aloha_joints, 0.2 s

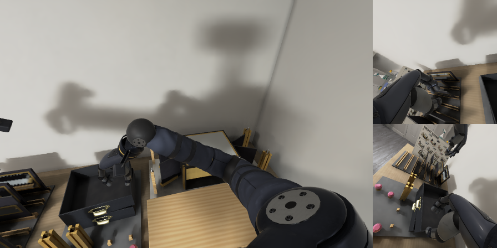R joints 42 36 -35 117 53 -87 11, 507 -130 231, 0 -1 -100, 77 64 -1, 42, tips 15 18 125, 24 75 126, 6 75 126, -10 40 66, -22 39 59. L joints 95 26 -91 77 59 -72 61, 702 126 309, 5 2 -100, -99 -10 -6, 17, tips 15 -31 125, 24 -63 126, 6 -63 126, -10 -40 66, -22 -39 59. Torso joints 759. Base. Head -43 35. Camera 115 -60 688, 60 -56 -57, -68 -73 0
[1.656, 0.460, -1.586, 1.343, 1.028, -1.248, 1.073, 0.18, 0.015, -0.031, 0.125, 0.024, -0.063, 0.126, 0.006, -0.063, 0.126, -0.010, -0.040, 0.066, -0.022, -0.039, 0.059, 0.732, 0.627, -0.604, 2.042, 0.927, -1.524, 0.200, 0.44, 0.015, 0.018, 0.125, 0.024, 0.075, 0.126, 0.006, 0.075, 0.126, -0.010, 0.040, 0.066, -0.022, 0.039, 0.059, 0.759, 0.000, 0.000, 0.000, -0.751, 0.610]

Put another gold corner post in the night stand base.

[1.656, 0.460, -1.586, 1.343, 1.028, -1.248, 1.072, 0.18, 0.015, -0.031, 0.125, 0.024, -0.063, 0.126, 0.006, -0.064, 0.126, -0.010, -0.040, 0.066, -0.022, -0.039, 0.060, 0.791, 0.491, -0.703, 1.980, 0.896, -1.516, 0.164, 0.44, 0.015, 0.018, 0.125, 0.024, 0.075, 0.126, 0.006, 0.076, 0.126, -0.010, 0.040, 0.066, -0.022, 0.039, 0.059, 0.759, 0.000, 0.000, 0.000, -0.750, 0.610]
